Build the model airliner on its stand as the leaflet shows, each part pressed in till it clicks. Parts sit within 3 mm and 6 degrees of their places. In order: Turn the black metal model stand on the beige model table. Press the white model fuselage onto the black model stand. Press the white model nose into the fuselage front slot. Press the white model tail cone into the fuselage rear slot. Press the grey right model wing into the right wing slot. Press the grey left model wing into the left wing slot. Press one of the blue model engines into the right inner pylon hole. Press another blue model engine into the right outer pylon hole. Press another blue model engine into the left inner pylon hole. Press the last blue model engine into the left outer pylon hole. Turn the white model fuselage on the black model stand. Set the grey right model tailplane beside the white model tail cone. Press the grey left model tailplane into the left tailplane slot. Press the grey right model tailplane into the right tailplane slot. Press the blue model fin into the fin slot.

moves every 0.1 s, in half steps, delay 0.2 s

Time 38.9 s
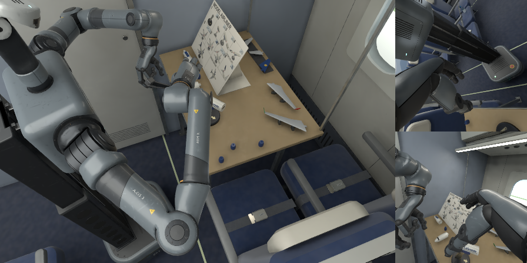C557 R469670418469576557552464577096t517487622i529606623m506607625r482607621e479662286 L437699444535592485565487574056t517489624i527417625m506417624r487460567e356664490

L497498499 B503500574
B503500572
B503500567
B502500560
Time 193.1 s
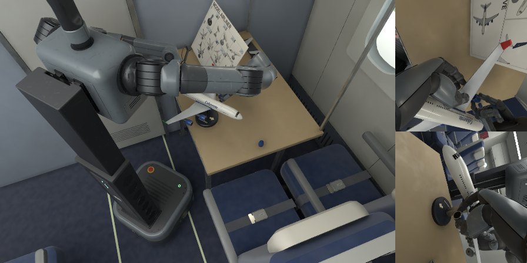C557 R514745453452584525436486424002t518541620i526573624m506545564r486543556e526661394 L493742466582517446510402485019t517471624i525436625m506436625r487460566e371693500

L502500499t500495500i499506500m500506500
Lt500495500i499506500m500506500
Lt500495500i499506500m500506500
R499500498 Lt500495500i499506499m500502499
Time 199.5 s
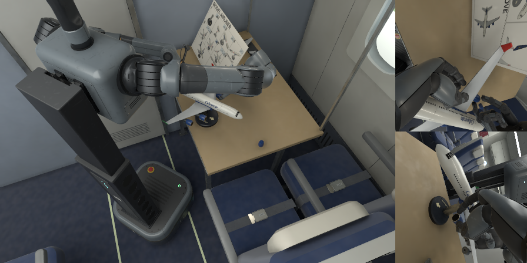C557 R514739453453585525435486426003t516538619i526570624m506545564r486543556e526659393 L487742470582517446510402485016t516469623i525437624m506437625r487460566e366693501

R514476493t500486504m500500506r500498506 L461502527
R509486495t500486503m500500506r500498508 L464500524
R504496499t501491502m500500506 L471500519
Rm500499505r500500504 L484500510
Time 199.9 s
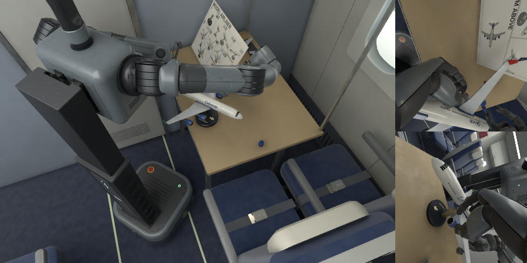C557 R517735452453585525435486426014t516527623i526570625m506545569r487541562e527656391 L479742475582517446510402485016t516469623i525437624m506437625r487460566e357692502

Rm500499504 L495500504
Rt500499500r500500502
hold
hold
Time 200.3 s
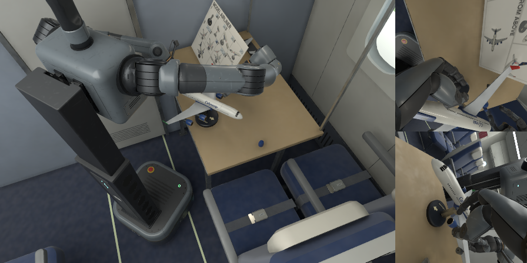C557 R517735452453585525435486426018t517522624i526570625m506544574r487540566e527656391 L477742476582516446510402485016t516469623i525437624m506437625r487460566e355691502

hold
hold
Re497514492
Re495528487
Re493534486
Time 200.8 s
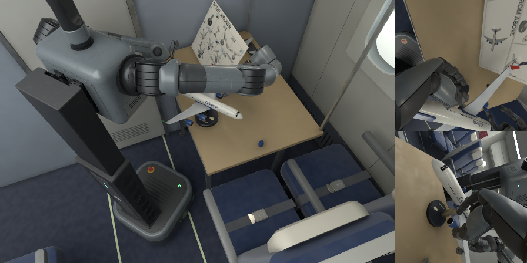C557 R517735452453585525435486426019t517522624i526570625m506544574r487540567e527657390 L477742476582516446510402485016t516469623i525437624m506437625r487460566e355691502

R500500500e493530488
Re492532490
Re491532488
hold
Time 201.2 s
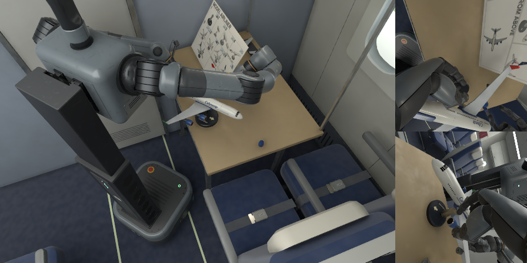C557 R517735452453585525435486426019t517522624i526570625m506544574r487540567e525664388 L477742476582516446510402485016t516469623i525437624m506437625r487460566e355691502

Re497512497
hold
hold
R503496501502500499500t500499500i500501500 L501500502t500501500i500499500m500499500
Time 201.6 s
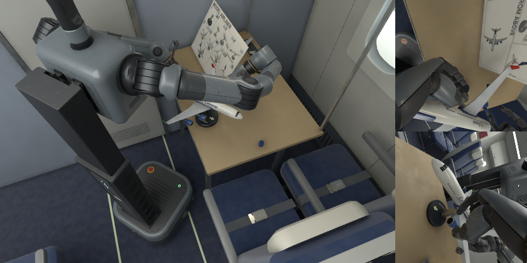C557 R517735452453585525435486426019t517522624i526570625m506544574r487540567e524667387 L477742476582516446510402485016t516469623i525437624m506437625r487460566e355691502

R520486508505504502500i500502500 L510500516
R541476513508510505500 L524498530
R569476502514522508500t500499500 L535496538498500501500t501501500i500499500m500499500
R590480484519532510500 L540498541
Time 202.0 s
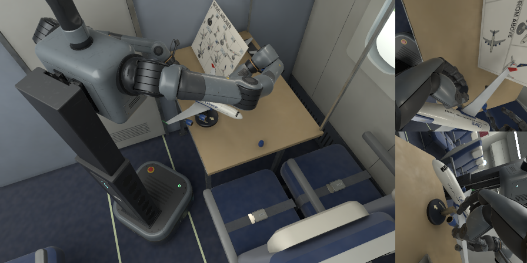C557 R521733454453583530432487428020t517521624i526572625m506544574r487540567e524667387 L480742479582516446510402485018t516470623i525436624m506436625r487460566e357691502

R595494457521540511500 L537498527
R590508437521546511500 L529498511
R580520422517550511500 L516498503
R569528415514552510500 L504498501
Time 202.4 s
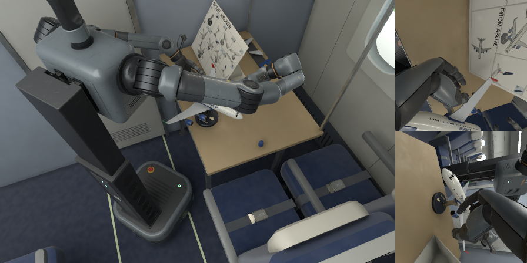C557 R541731447458573554415490448021t517521624i526572625m506544574r487540567e524667380 L487742485582516445510401486019t517471623i525435624m506435625r487460566e364691502

R558536413510556509500
R549540412507558508500
R538542412505558507500
R530544412502556506500
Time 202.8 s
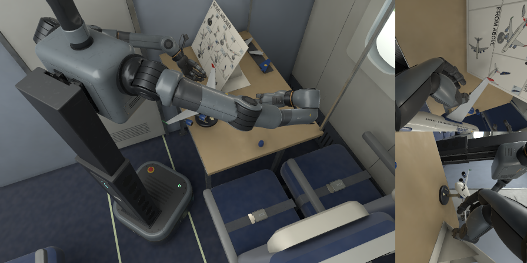C557 R555738429479566573402486485021t517521624i526572625m506544574r487540567e520671366 L488741485582516445510401486019t517471623i525435624m506435625r487460566e365691502

R516548415499556504500
R505550420497558503500
R490548425494554502500
R476546434492548501500
